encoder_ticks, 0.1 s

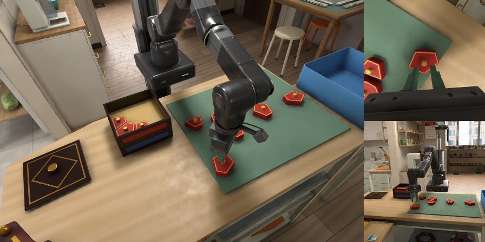R joints 3 63 42 0 75 -37, 749 -107 78, -1 0 -100, 55 -84 -1, 25. Torso joints 473. Base. Camera 1037 -361 616, -64 28 -72, 45 89 -6
2088,2761,2530,2048,2906,1630,25,473,0,0,2048

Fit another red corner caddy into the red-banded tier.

2086,2765,2527,2050,2899,1635,25,473,0,0,2048
